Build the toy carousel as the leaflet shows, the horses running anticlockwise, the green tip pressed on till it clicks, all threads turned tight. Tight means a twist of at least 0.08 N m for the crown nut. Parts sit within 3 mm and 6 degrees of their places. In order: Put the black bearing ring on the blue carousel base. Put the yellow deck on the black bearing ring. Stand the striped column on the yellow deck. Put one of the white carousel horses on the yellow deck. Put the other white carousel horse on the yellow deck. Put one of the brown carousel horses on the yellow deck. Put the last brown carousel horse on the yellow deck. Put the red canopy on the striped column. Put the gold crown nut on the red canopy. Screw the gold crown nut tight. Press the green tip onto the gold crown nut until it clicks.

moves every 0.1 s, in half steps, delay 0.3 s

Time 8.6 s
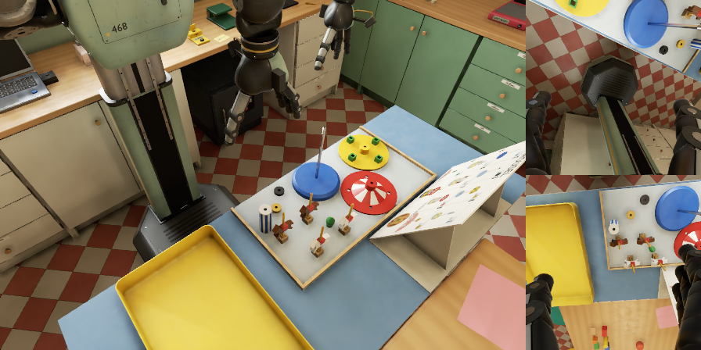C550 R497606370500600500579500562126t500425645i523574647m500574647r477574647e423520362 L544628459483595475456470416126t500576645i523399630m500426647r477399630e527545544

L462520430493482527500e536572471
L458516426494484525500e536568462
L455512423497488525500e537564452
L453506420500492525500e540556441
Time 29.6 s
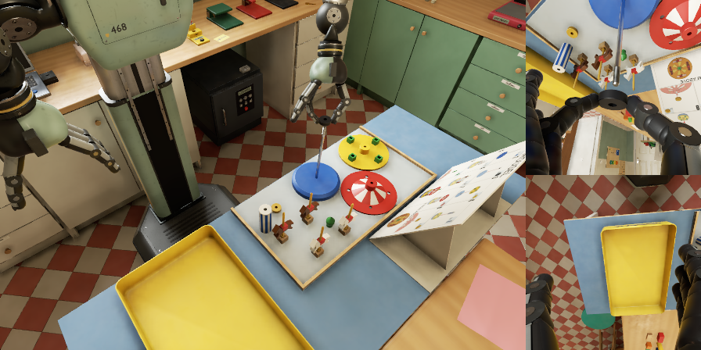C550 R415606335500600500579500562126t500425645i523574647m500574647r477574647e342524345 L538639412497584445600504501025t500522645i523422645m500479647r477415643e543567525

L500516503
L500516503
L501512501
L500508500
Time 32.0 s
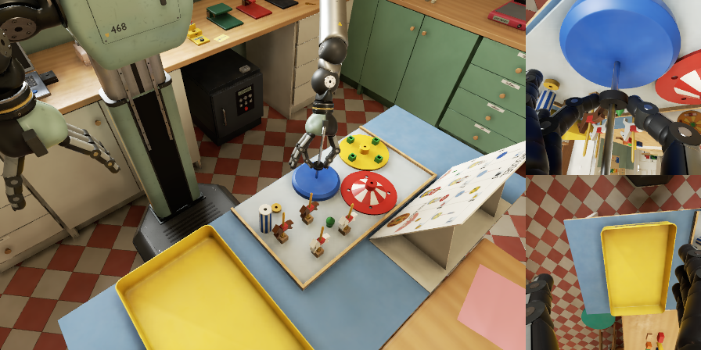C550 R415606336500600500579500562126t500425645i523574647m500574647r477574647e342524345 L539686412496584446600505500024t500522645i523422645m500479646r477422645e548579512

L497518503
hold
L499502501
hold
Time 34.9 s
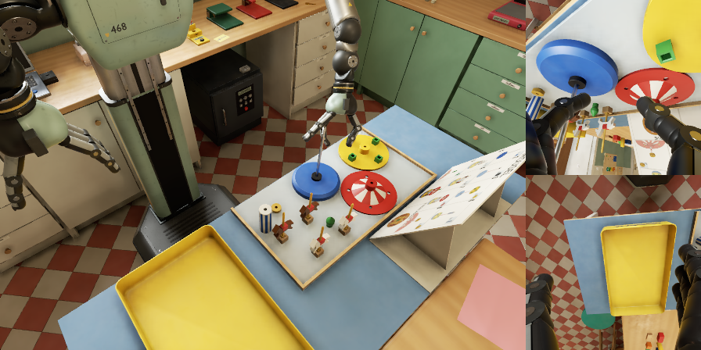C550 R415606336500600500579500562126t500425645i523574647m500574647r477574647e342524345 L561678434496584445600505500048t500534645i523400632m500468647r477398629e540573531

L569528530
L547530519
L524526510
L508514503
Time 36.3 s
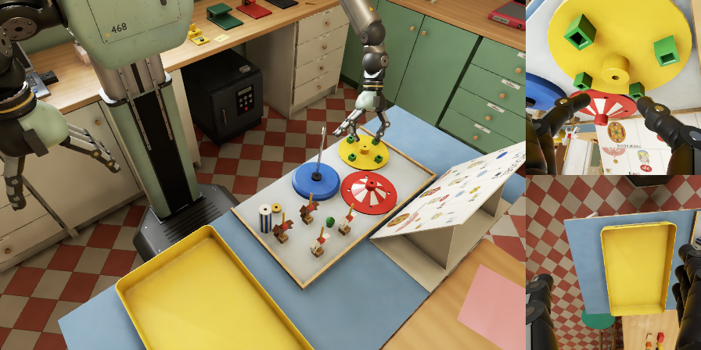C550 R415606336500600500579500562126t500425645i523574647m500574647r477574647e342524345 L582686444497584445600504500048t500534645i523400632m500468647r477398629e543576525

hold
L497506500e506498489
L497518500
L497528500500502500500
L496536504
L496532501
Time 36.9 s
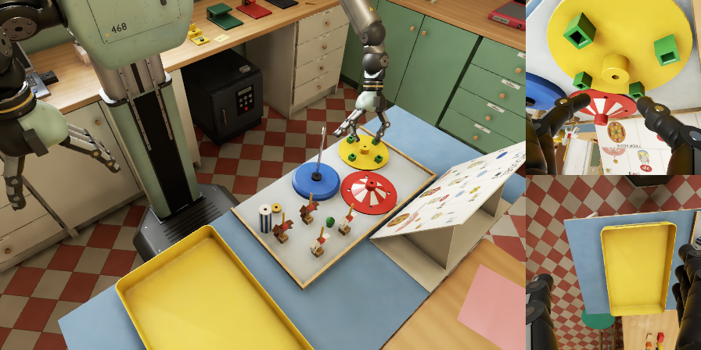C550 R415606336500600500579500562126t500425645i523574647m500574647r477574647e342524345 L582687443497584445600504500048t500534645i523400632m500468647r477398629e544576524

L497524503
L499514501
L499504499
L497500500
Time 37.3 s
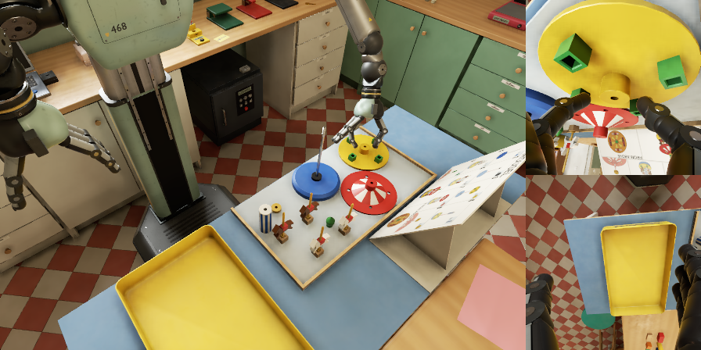C550 R415606336500600500579500562126t500425645i523574647m500574647r477574647e342524345 L582694443496584446600505500048t500534645i523400632m500468647r477398629e545579520

hold
Lt500497500i500497497m500503500
Lt500495500m500505500
Lm500505500
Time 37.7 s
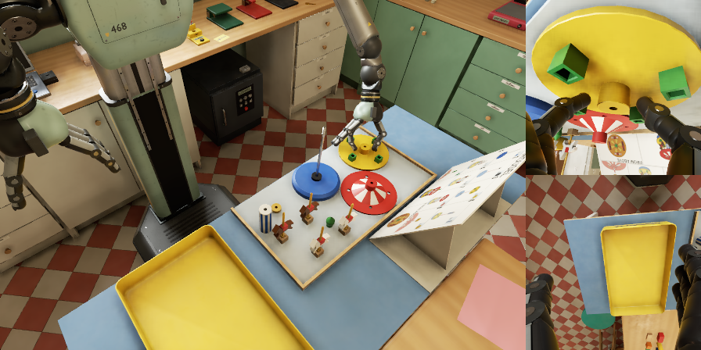C550 R415606336500600500579500562126t500425645i523574647m500574647r477574647e342524345 L582696443496584445600505500047t500534645i523400632m500469647r477398629e545579519

Lt500495500m500505500
Lt500495500m500505500
Lt500495500m500505500
Lt500495500m500505500
Lt500495500m500505500
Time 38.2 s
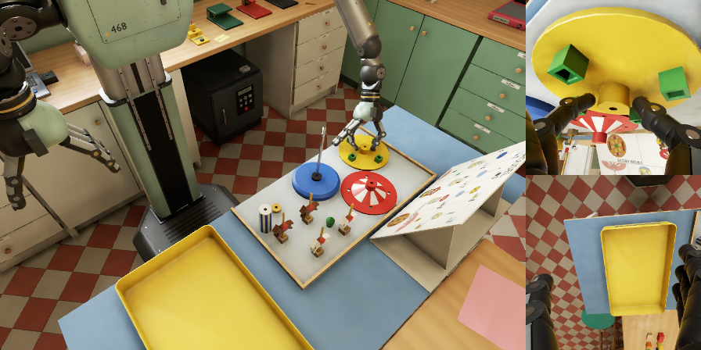C550 R415606336500600500579500562126t500425645i523574647m500574647r477574647e342524345 L582696443496584445600505500035t500528645i523401632m500475647r477398629e545579519

Lt500499500m500502500
Lt500496499i500498498m500506498r500502502
Lt500494498i500501501m500510496r500506505
Li500505504
L497490500t500493498i500506504m500510497r500506505
L497478500i500506504r500506505
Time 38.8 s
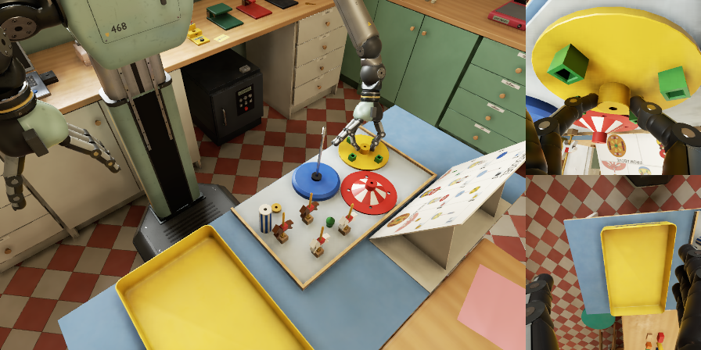C550 R415606336500600500579500562126t500425645i523574647m500574647r477574647e342524345 L582696443496584445600505500028t500525645i523402634m500478646r477399631e545579519

L499470501i500506504r500506505
L499468501i500507504r500507505
L497474500
Lt500493498i500506503
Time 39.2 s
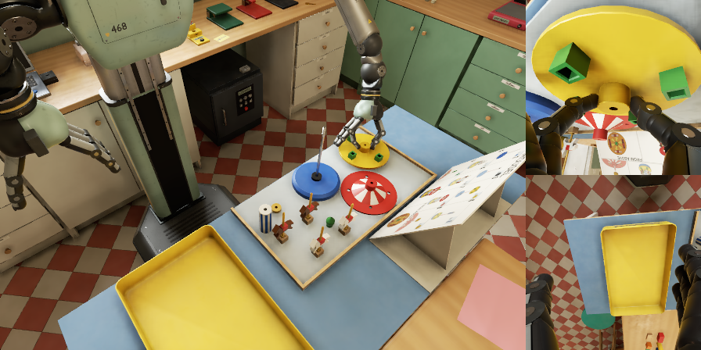C550 R415606336500600500579500562126t500425645i523574647m500574647r477574647e342524345 L582693444496584446600504500028t500525645i523409638m500479646r477406637e544578521

L499494499i500506503r500502501
Li500506503r500502501
hold
L494486500i500504502r500503502
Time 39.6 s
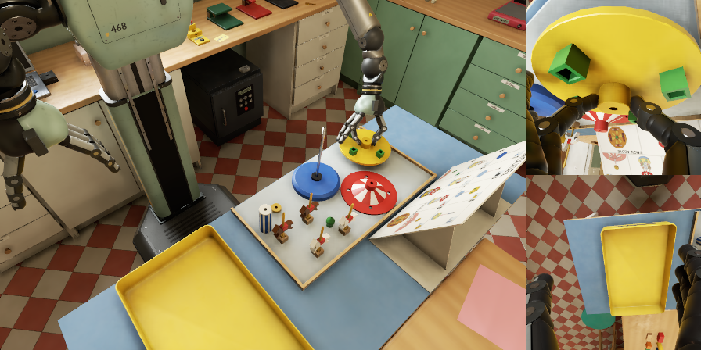C550 R415606336500600500579500562126t500425645i523574647m500574647r477574647e342524345 L582690444496584446600505500028t500525645i523417643m500479646r477412640e544577523

L489470497
L483448494
L476424490501498499500
L466408486
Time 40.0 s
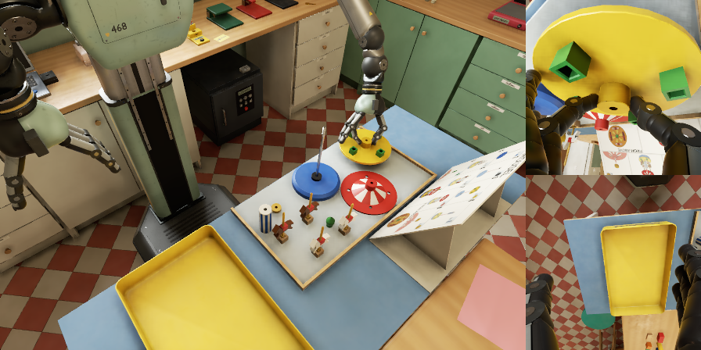C550 R415606336500600500579500562126t500425645i523574647m500574647r477574647e342524345 L581687443496584445600505500028t500525645i523421645m500479646r477414642e543576525

L461400483r500499499
L459400478
L455400474
L452404471r500502501
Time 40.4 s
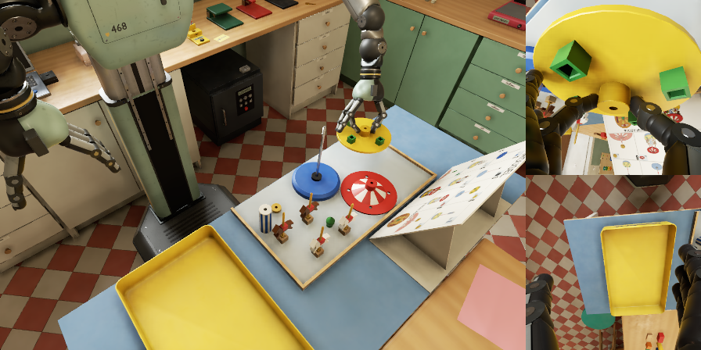C550 R415606336500600500579500562126t500425645i523574647m500574647r477574647e342524345 L575669440497584446600504501028t500525645i523422645m500479646r477415643e538571534

L449408468
L444414463
L438418457r500503501
L433428451501500501500
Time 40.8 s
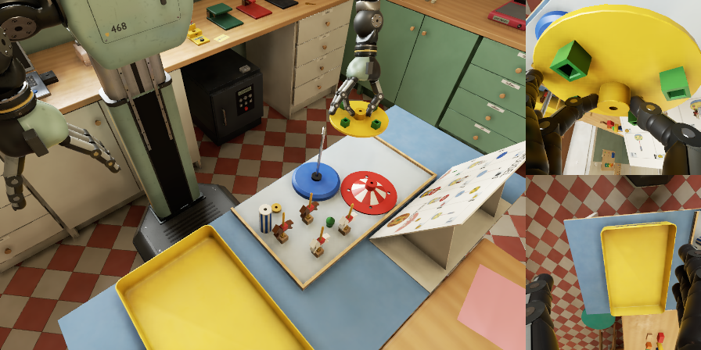C550 R415606336500600500579500562126t500425645i523574647m500574647r477574647e342524345 L565648434497584446600504501028t500525645i523422645m500479646r477416643e535569539

L427442443
L424466437500498500500r500503501
L428492436
Re503500500 L442512447500500500500e530490445
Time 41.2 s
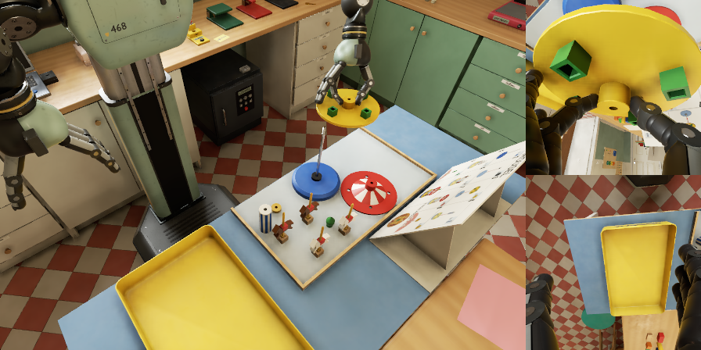C550 R415606336500600500579500562126t500425645i523574647m500574647r477574647e342524345 L551633424497584446600504501028t500525645i523422645m500479646r477419644e538567535

L462522467
L480516486500500500500
L490510499
hold
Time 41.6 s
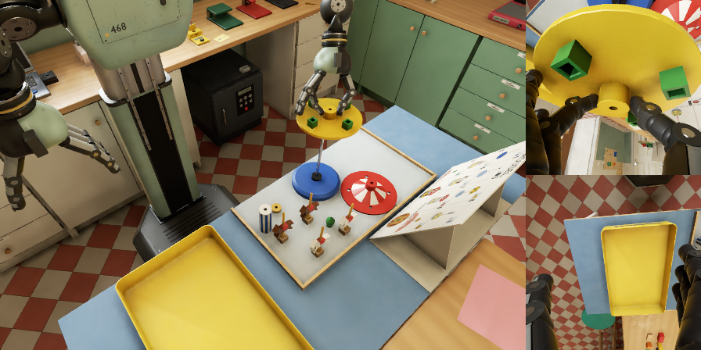C550 R415606335500600500579500562126t500425645i523574647m500574647r477574647e342524345 L539634412498585447600503502028t500525645i523422645m500479646r477421645e544566525

hold
hold
L500504503501500501500
L501508504503500503500
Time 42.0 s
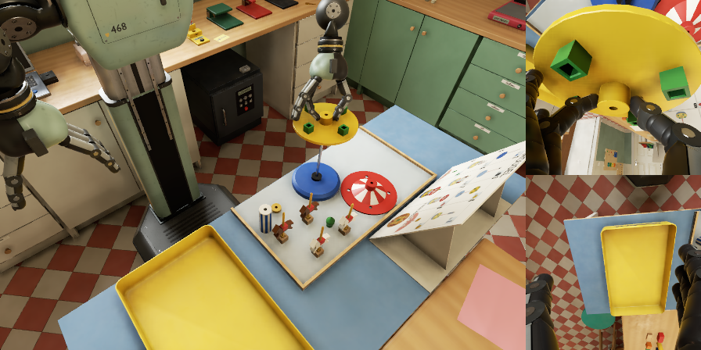C550 R415606336500600500579500562126t500425645i523574647m500574647r477574647e342524345 L538636412498585447600504502028t500525645i523422645m500479646r477421645e544566524

L500508503
L499508501
L497506503
L497504503
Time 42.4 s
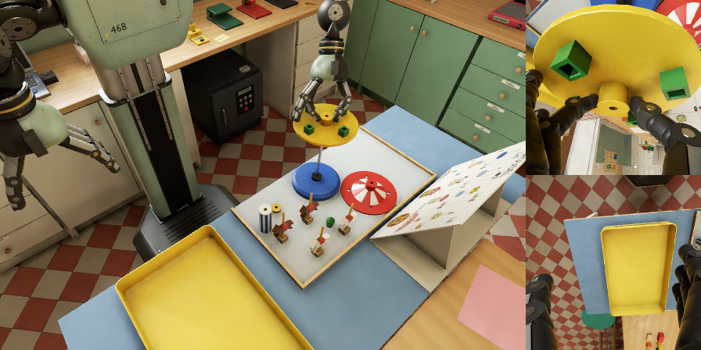C550 R415606335500600500579500562126t500425645i523574647m500574647r477574647e342524345 L539638412497585448600505502028t500525645i523422645m500479646r477421645e544566523

L499502501
hold
hold
hold
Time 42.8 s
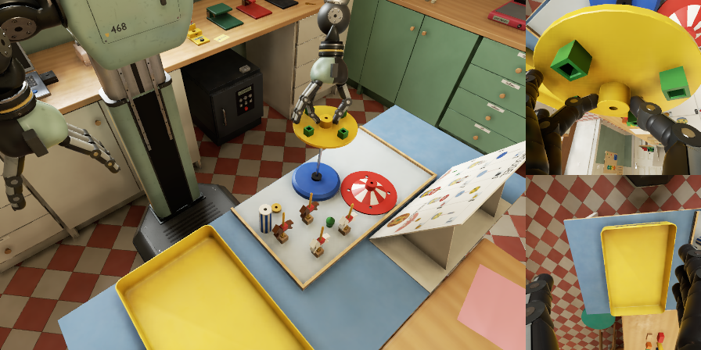C550 R415606336500600500579500562126t500425645i523574647m500574647r477574647e342524345 L539639412497585448600505502028t500525645i523422645m500479646r477421645e544567523

L499514501
L499532501
L497550503
L497562503
L499570504
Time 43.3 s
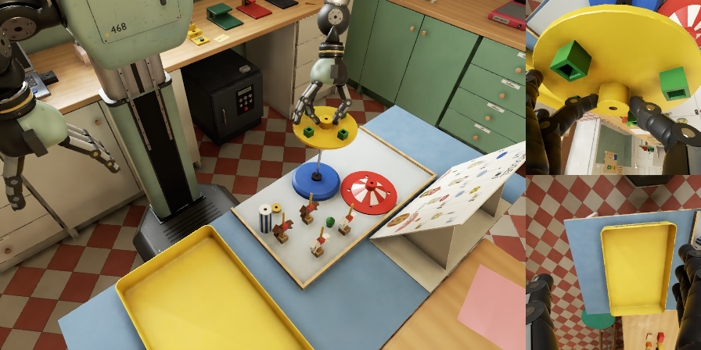C550 R414606336500600500579500562126t500425645i523574647m500574647r477574647e342524345 L539642412497585448600505502028t500525645i523422645m500479646r477421645e544567523

L499570501
L497568503
L497568503
L499568501e509514472
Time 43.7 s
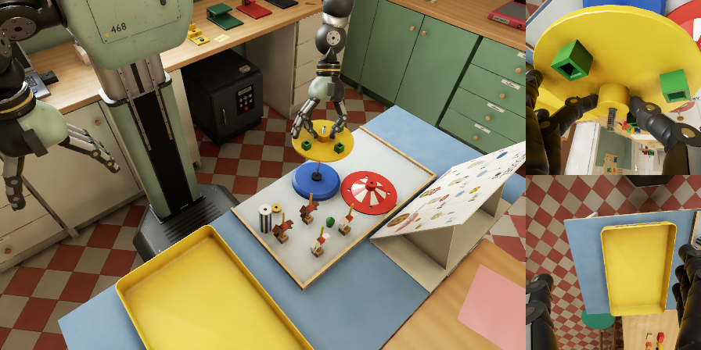C550 R415606335500600500579500562126t500425645i523574647m500574647r477574647e342524345 L539656412497585448600505502027t500524645i523422645m500479646r477421645e545571520

L497568503
L499566501
L497564503
L499548501
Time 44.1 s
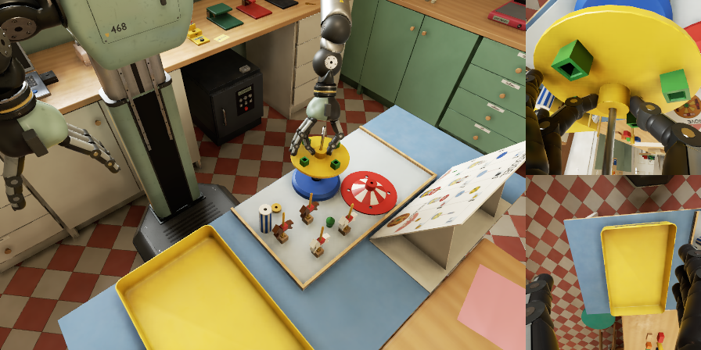C550 R415606336500600500579500562126t500425645i523574647m500574647r477574647e342524345 L539671412497585448600505502027t500524645i523422645m500479646r477421645e547575515

L500532503
L497522503
L497516503
L499508501
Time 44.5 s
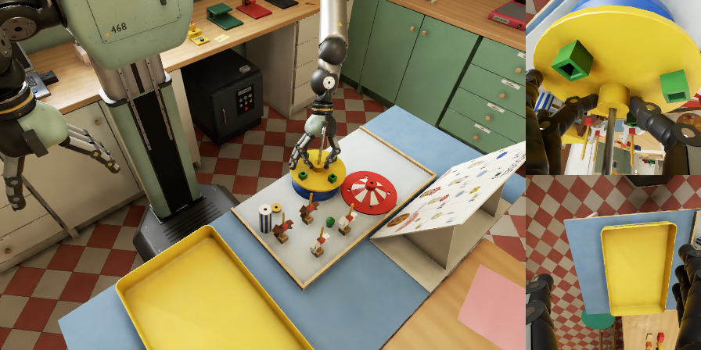C550 R415606335500600500579500562126t500425645i523574647m500574647r477574647e342524345 L539684412497585448600505502027t500524645i523422645m500479646r477421645e548579511

L499502501
hold
hold
hold
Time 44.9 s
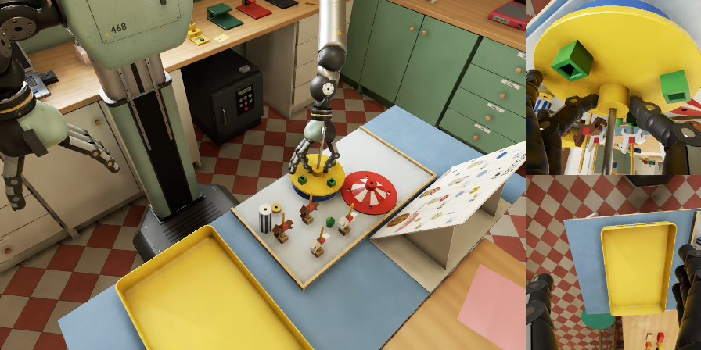C550 R415606335500600500579500562126t500425645i523574647m500574647r477574647e342524345 L539687412497585448600505502027t500524645i523422645m500479646r477421645e548580510

hold
hold
L499498504
hold
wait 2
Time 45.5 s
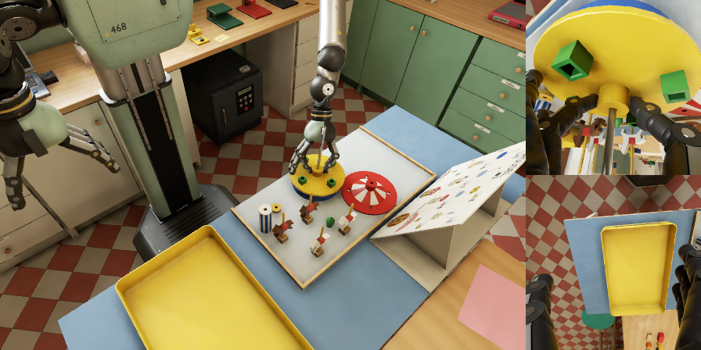C550 R415606335500600500579500562126t500425645i523574647m500574647r477574647e342524345 L539688412497585448600505502027t500524645i523422645m500479646r477421645e548580510

Lt500497499m500505499
Lt500501500m500501500
Lm500499500
Lt500501500
Lt500501500m500499500
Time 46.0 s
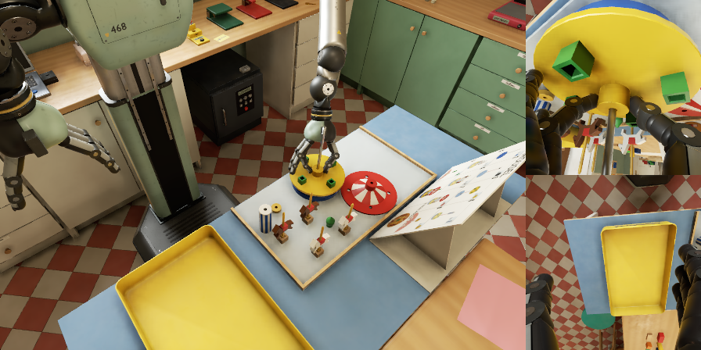C550 R415606335500600500579500562126t500425645i523574647m500574647r477574647e342524345 L539688412497585448600505502028t500525645i523422645m500478647r477421645e548580510

Lt500502500m500499500
Lt500505500i500498499m500495500r500498499
Lt500508500i500487493m500491500r500488494
Li500483490r500486492
Li500484490r500486492
Li500487491r500487491
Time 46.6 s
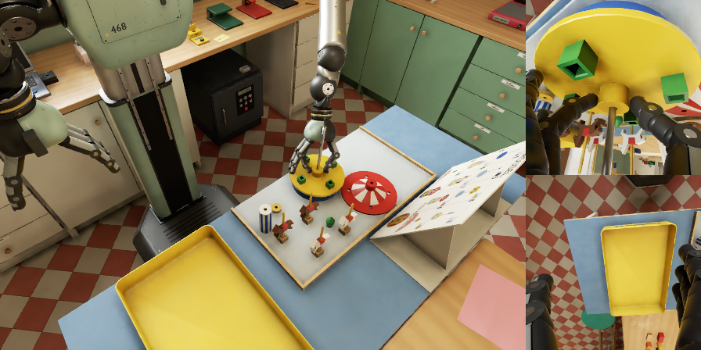C550 R415606336500600500579500562126t500425645i523574647m500574647r477574647e342524345 L539688412497585448600505502035t500528645i523421645m500474647r477420644e548580511

Li500491493r500490492
L497490506t500501500i500494495m500499499
L497476514t500501500r500497497
L498464524i500497497m500499500r500497498
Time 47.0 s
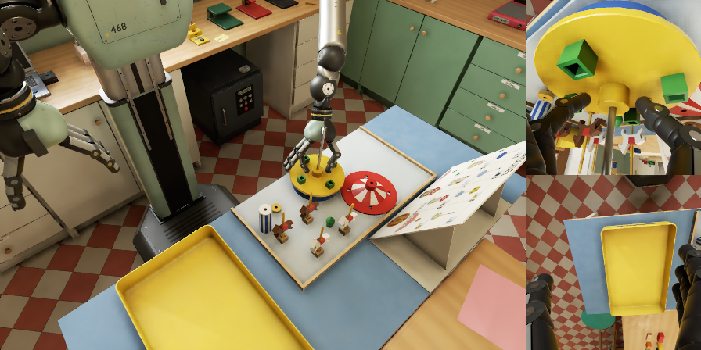C550 R415606336500600500579500562126t500425645i523574647m500574647r477574647e342524345 L539688412497585448600505502047t500533645i523401633m500468647r477402633e548580511

L497458528
L483452525500502500500r500496496
L459448521500504500500i500497497r500498498
L435450505500506500500
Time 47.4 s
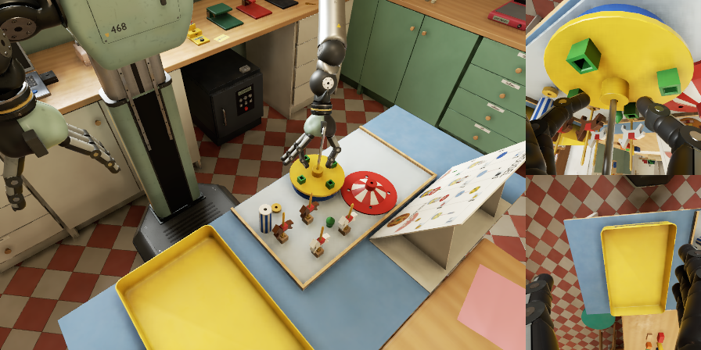C550 R415606335500600500579500562126t500425645i523574647m500574647r477574647e342524345 L538682416497585448600505502049t500534645i523399631m500467646r477400632e546577517

L420454478499508499500
L414462450497508500500e522498445
L420474430499506501500
L431486416500506500500
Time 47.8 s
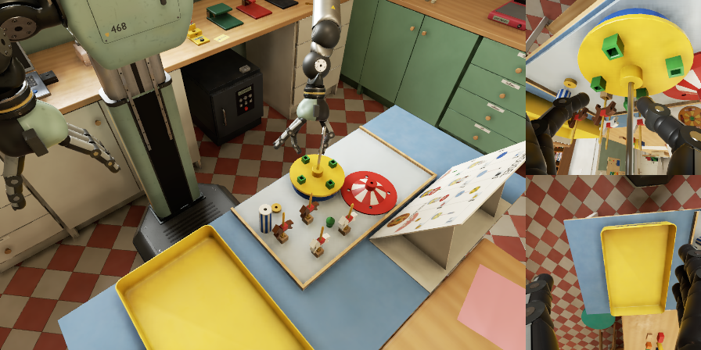C550 R415606336500600500579500562126t500425645i523574647m500574647r477574647e342524345 L528672419495585448600505499049t500534645i523400631m500467647r477398629e545575521

L437494408500506500500
L446498405500506500500e515512373
L451502402497504500500e505508374
L458508403497504500500
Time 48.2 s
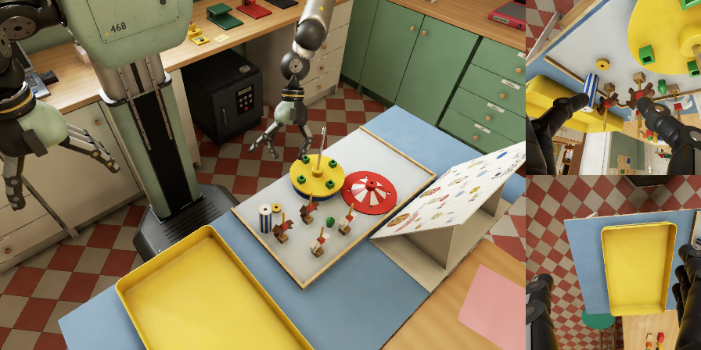C550 R415606335500600500579500562126t500425645i523574647m500574647r477574647e343524345 L512667402493585447600505494049t500534645i523400631m500467647r477398629e551577499

L465514408499504499500
L474516425499504499500
L483516449497504500500
L490512473
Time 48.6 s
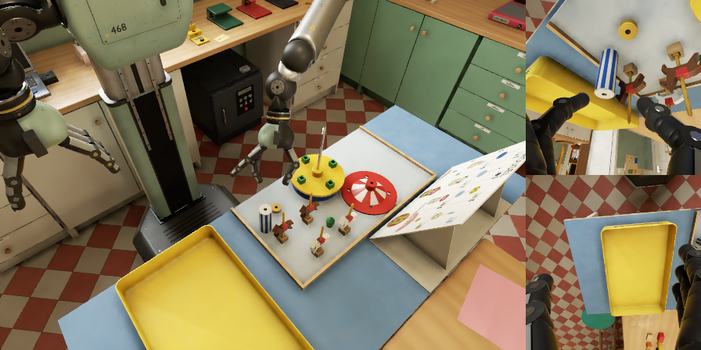C550 R414606335500600500579500562126t500425645i523574647m500574647r477574647e342524345 L502668381491584447599504490049t500534645i523400631m500467647r477398629e550579473

hold
L499498501
L500498503500500500500
hold
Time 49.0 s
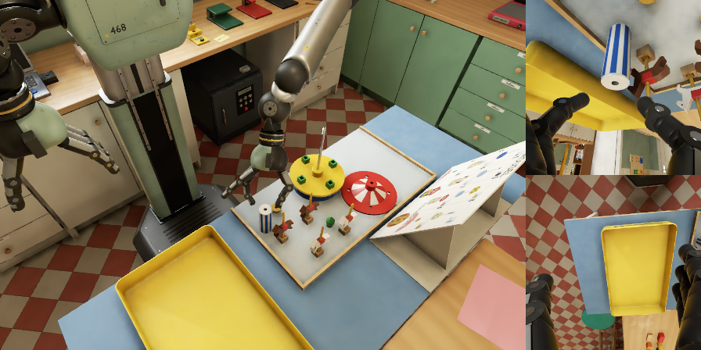C550 R414606335500600500579500562126t500425645i523574647m500574647r477574647e342524345 L499672370490584446599504488049t500534645i523400631m500467647r477398629e548582465

hold
hold
hold
L501498504
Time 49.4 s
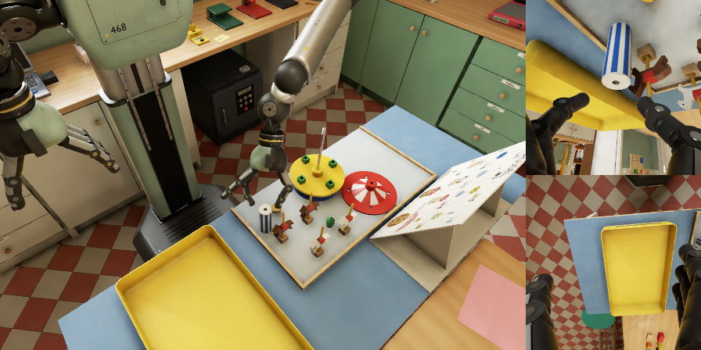C550 R414606335500600500579500562126t500425645i523574647m500574647r477574647e342524345 L499672370490584446599504488049t500534645i523400631m500467647r477398629e548582465

hold
hold
hold
L499514501
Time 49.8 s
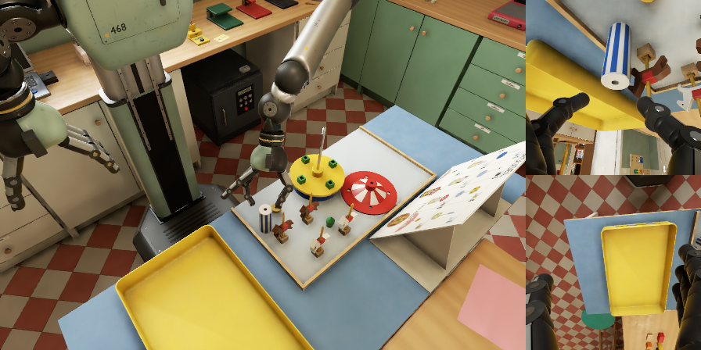C550 R414606335500600500579500562126t500425645i523574647m500574647r477574647e342524345 L499672371490584446599504488049t500534645i523400631m500467647r477398629e548582466

L499530501
L500542503
L500544503e493522493
L500544503e493518490
L499538501e493520493
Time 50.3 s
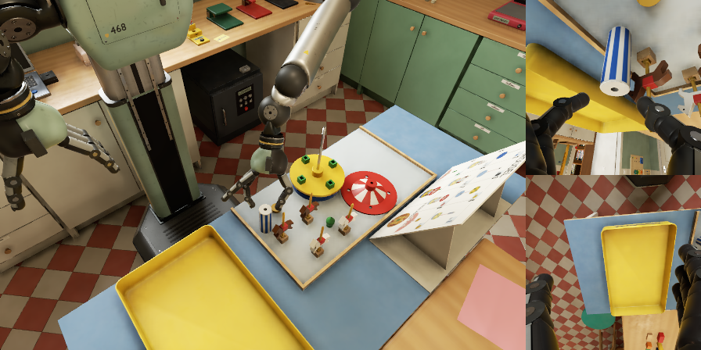C550 R414606335500600500579500562126t500425645i523574647m500574647r477574647e342524345 L499676370490584446599504488049t500534645i523400631m500467647r477398629e547585465

L497530503
L500520503
L500510503
hold
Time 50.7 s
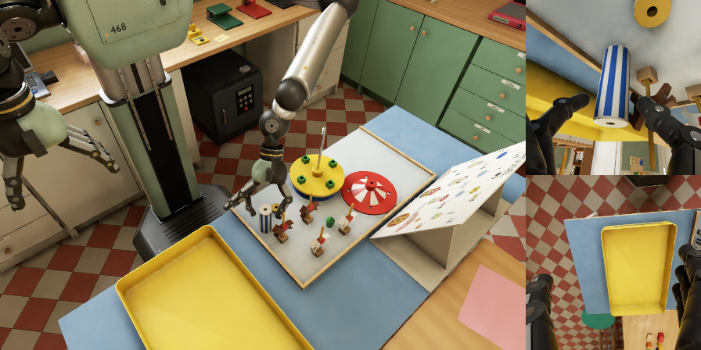C550 R414606335500600500579500562126t500425645i523574647m500574647r477574647e342524345 L499686370490584446599504488049t500534645i523400631m500467647r477398629e546590464

hold
Lt500499500i500498498m500502500
Lt500495500m500505500
Lm500505500
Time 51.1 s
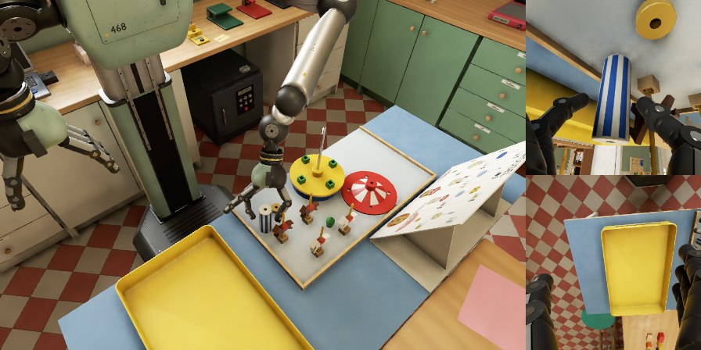C550 R414606335500600500579500562126t500425645i523574647m500574647r477574647e342524345 L499688370490584446599504488049t500534645i523400631m500467647r477398629e545591464

Lm500505500
Lt500495500m500505500
Lm500505500
Lt500495500m500505500
Lt500495500m500505500
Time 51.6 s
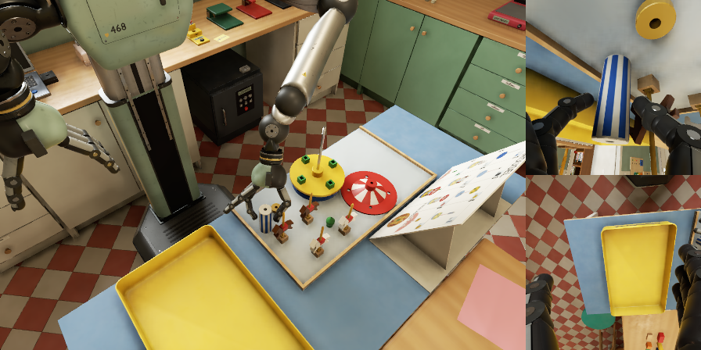C550 R414606335500600500579500562126t500425645i523574647m500574647r477574647e342524345 L499688370490584446599504488038t500529645i523400632m500473647r477398629e545590464

Lm500505500
Lt500499500m500503499
Lt500496499i500499499m500508497r500504503
Lt500495498i500503503m500510496r500506505
L500496503t500493498i500506504m500510497r500506505
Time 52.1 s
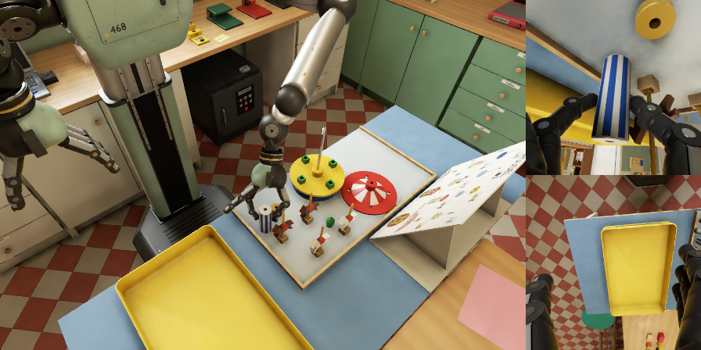C550 R414606335500600500579500562126t500425645i523574647m500574647r477574647e342524345 L499688371490584446599504488031t500526645i523400632m500477647r477398629e545590464

L500486503i500506505m500509498r500506505
L500474500i500506504r500506505
L499470501i500507504r500507505
L499472501r500507504
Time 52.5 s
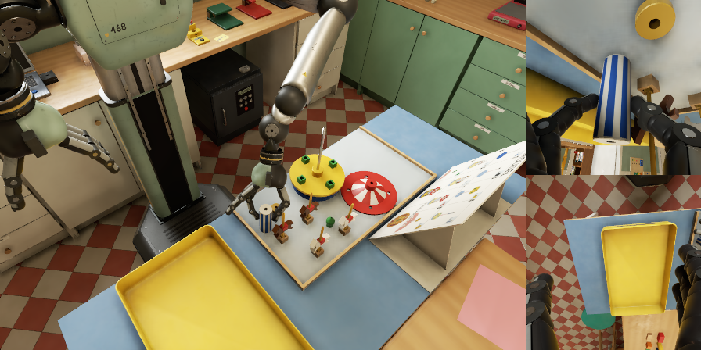C550 R414606335500600500579500562126t500425645i523574647m500574647r477574647e342524345 L499687371490584446599504488029t500525645i523406636m500478646r477404635e546590464

L499480501i500506503r500505503
Li500507504r500506503
Lr500506504
hold
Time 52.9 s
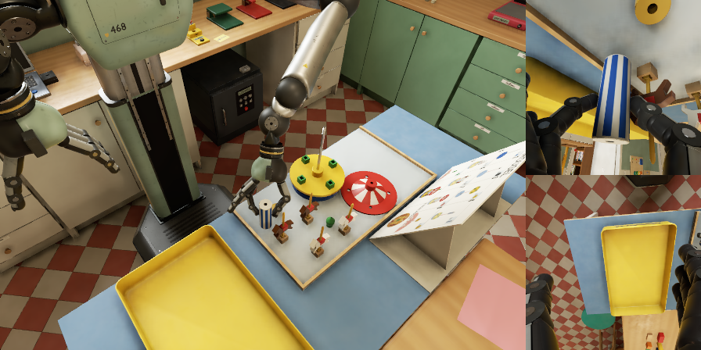C550 R414606335500600500579500562126t500425645i523574647m500574647r477574647e342524345 L499681371490584446599504488029t500525645i523413641m500478647r477412640e547587465

L500496503i500502501r500504502
L504482507r500501500
L511462511
L518438521i500501500r500501500
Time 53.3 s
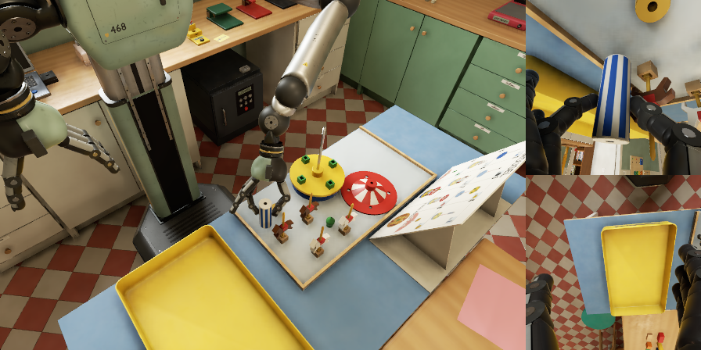C550 R414606335500600500579500562126t500425645i523574647m500574647r477574647e342524345 L499681371490584446599504488029t500525645i523419644m500478647r477418644e547587465

L525418528e517446537
L531406534
L535404538
L538406541
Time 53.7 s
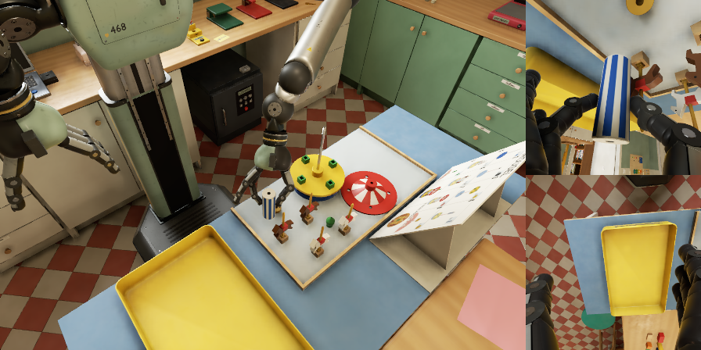C550 R414606335500600500579500562126t500425645i523574647m500574647r477574647e342524345 L503669375490584446599504488029t500525645i523421644m500478647r477420644e550579472

L539406543
L541410544e501452564
L545412548
L548416551
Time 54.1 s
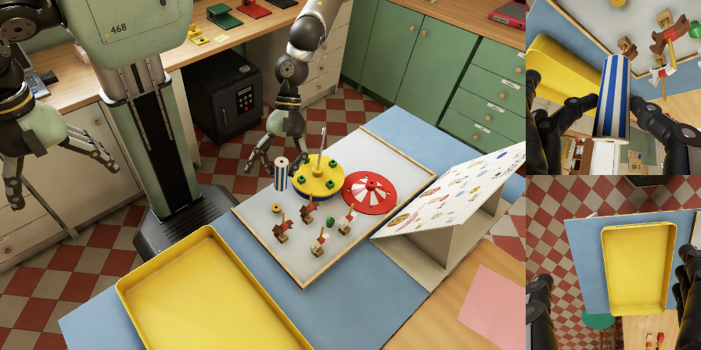C550 R414606335500600500579500562126t500425645i523574647m500574647r477574647e342524345 L511648383490584446599504488029t500525645i523421644m500478647r477420644e552569486

L552422556
L556430563
L560440567
L563462567
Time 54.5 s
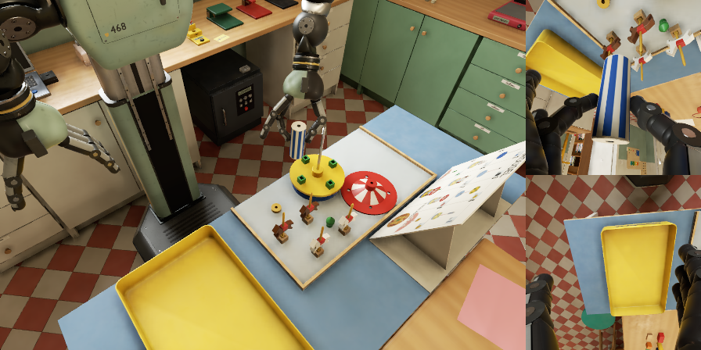C550 R414606335500600500579500562126t500425645i523574647m500574647r477574647e342524345 L521630394490584446599504488029t500525645i523420644m500478647r477420644e550561504

L563484564
L545502548
L525514528
L510512513
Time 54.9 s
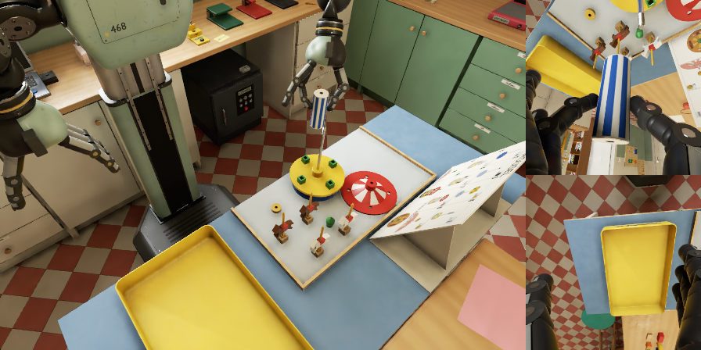C550 R414606336500600500579500562126t500425645i523574647m500574647r477574647e342524345 L535622408490584446599504488029t500525645i523420644m500478647r477420644e545563521

L501504504
hold
hold
hold
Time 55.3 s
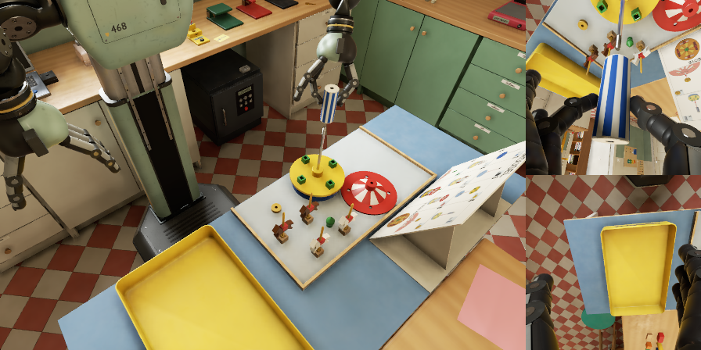C550 R415606335500600500579500562126t500425645i523574647m500574647r477574647e342524345 L539624412490584446599504488029t500525645i523420644m500478647r477420644e543564525

hold
L497498500
L494498500
L496498501
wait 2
